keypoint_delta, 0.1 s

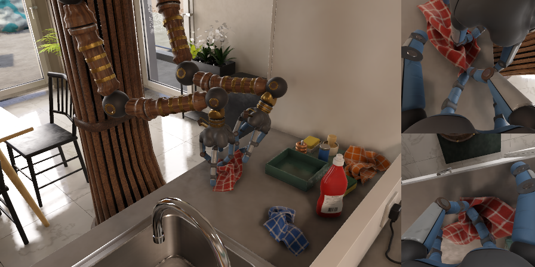R 46 757 1124, 0 100 0, 99 0 -17, 0, tips 0 -10 175, 119 0 175, 0 9 173, -117 0 176. L 138 722 1186, -51 84 -21, -86 -52 1, 0, tips 0 9 180, 116 0 177, 2 -9 179, -115 0 177. Base. Camera 1686, -1 48 88, 100 3 0

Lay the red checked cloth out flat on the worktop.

Rt500513492i497500502m500483488r501500501 L500500500t500477486i500500500m498530479 B500500500
